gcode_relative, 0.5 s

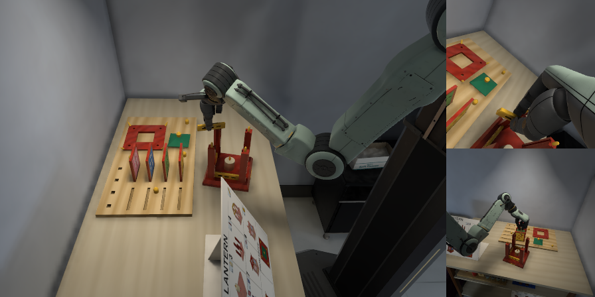R 431 -405 229, -1 -2 -100, -18 -98 2, 0, tips 19 40 149, 22 62 150, 8 53 78, -13 51 69. Base. Camera 648 402 846, -24 -71 -66, -96 29 3

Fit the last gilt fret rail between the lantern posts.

G91 G1 X-71.4 Y-20.5 Z9.8 A-0.2 B-0.2 C-18.9 S0.0
